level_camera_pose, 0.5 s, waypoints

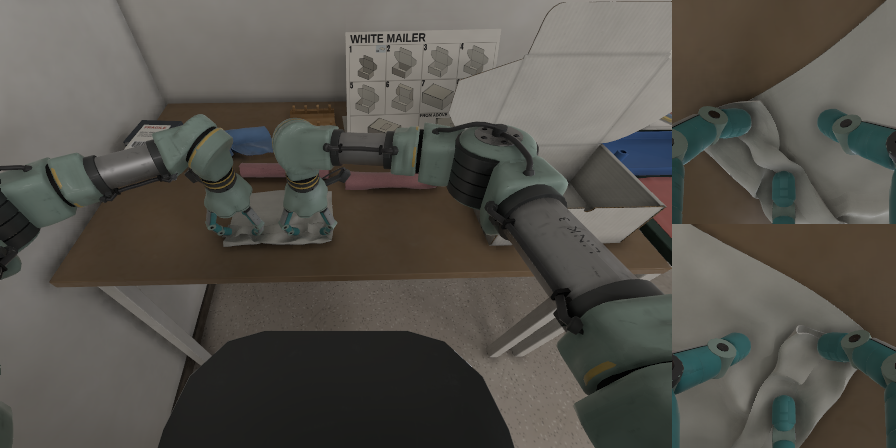R -59 518 432, 1 99 14, 0 14 -99, 54, tips 0 -35 147, 30 17 146, -30 17 147. L -213 516 430, 0 99 14, -1 -14 99, 53, tips 0 35 146, 30 -17 147, -30 -18 147. Base. Head 0 50. Camera 537, 0 77 64, 100 0 0
R485629358501599514500514401054t500500500i500500500m500500500 L447629358500599514499486599053t500500500i500500500m500500500 B500500500 E500500

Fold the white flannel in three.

R486630364500599514500514401054i501500501 L446630364500599514500486599053i501499501
